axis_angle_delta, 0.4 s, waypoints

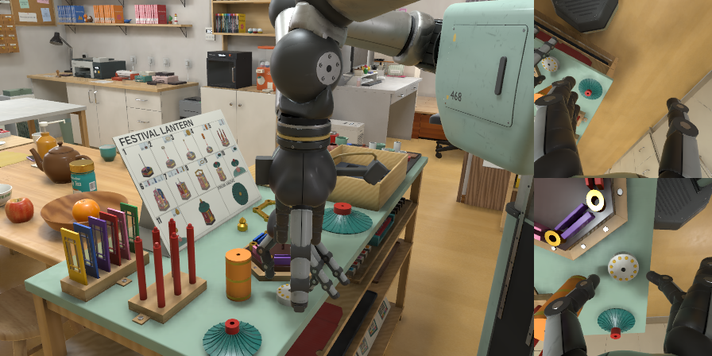R 456 -14 849, -1 0 -100, -79 62 1, 68, tips 0 -44 145, 23 102 129, 0 42 146, -23 100 132. L 506 241 1037, -1 1 -100, 23 97 0, 126, tips 0 76 145, 23 -74 147, 0 -74 147, -23 -74 147. Base. Camera 628 698 1310, -16 -93 -33, -99 17 1

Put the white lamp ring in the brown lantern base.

right position: 0.0 0.0 -3.0; rotation: -0.51 0.75 -0.42 0.1; gripper: 6.3; thumb: 0.0 0.4 0.0; index: 0.0 -0.1 0.1; middle: 0.0 -0.4 0.0; ring: 0.0 0.3 -0.3
left position: 0.0 0.0 0.1
base: 0.0 0.0 0.0
